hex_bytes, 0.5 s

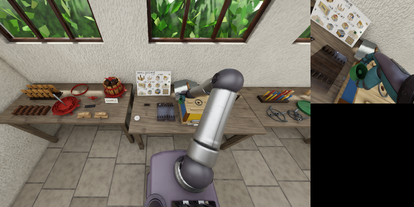R 253 746 626, -1 100 0, 1 0 100, 51, tips 14 12 124, 24 79 125, 6 79 125, -10 43 56, -22 41 51. Base. Head 0 52. Camera 1760, 0 79 61, 100 0 0

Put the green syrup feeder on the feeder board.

24686379E8008008009D7800800800800800800800800800800800800800800800800800800800800
